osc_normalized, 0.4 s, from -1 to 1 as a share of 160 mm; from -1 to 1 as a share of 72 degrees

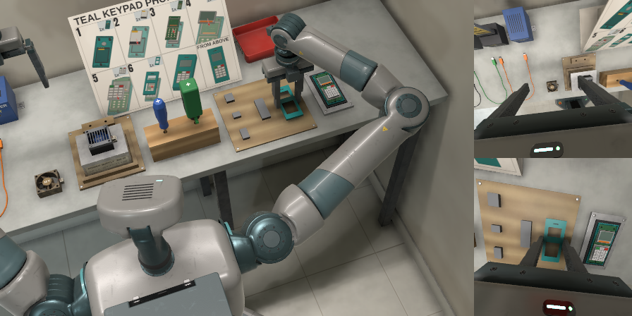R 497 -454 27, 0 0 -100, 0 -100 0, 50. L 581 212 263, 0 0 -100, 0 -100 0, 128. Base. Camera -477 -65 1286, 55 -13 -83, -31 -95 -6

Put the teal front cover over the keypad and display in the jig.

[0.026, -0.426, 0.176, 0.000, 0.000, 0.000, 0.30, 0.000, 0.000, 0.000, 0.000, 0.000, 0.000, -1.00, 0.000, 0.000, 0.000]
